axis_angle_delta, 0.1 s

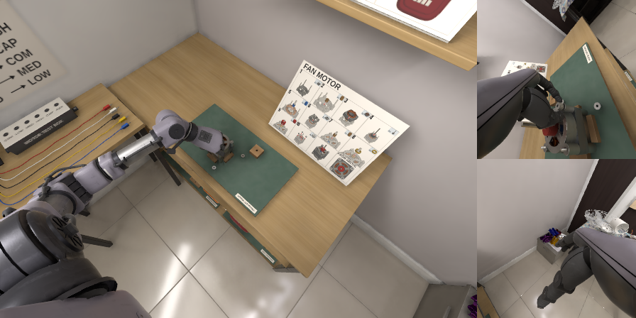R 402 -362 246, 31 14 -94, 39 -92 -1, 96, tips 15 -12 123, 26 105 124, 5 106 125, -16 106 122, -40 102 103. L 448 378 104, 36 2 -93, -34 93 -12, 6, tips 13 -33 124, 22 -63 125, 5 -45 63, -12 -41 56, -28 -39 52. Base. Head 43 63. Camera 206 43 833, 33 31 -89, 68 -73 0

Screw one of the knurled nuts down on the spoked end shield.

right position: 0.1 -0.1 0.0; rotation: -0.89 -0.34 -0.30 0.1
left position: 0.0 -0.1 0.1; rotation: -0.02 -0.05 1.00 22.0; gripper: 0.7; thumb: 0.1 0.1 0.0; index: 0.0 0.1 0.0; middle: 0.0 0.0 0.0; ring: 0.0 0.0 0.0; little: 0.0 -0.1 -0.1
base: 0.0 0.0 0.0
